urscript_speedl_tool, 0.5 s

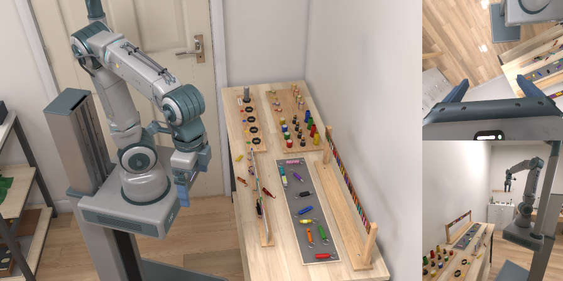R -94 740 774, 0 100 0, 32 0 95, 110. Base. Camera 1218, -5 62 78, 100 7 0

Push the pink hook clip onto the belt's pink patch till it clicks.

speedl(in_tool([-0.028, 0.157, 0.165, 0.00, 0.00, 0.56]), a=5)
rq_move(97)
set_base([0.000, 0.000, 0.000])
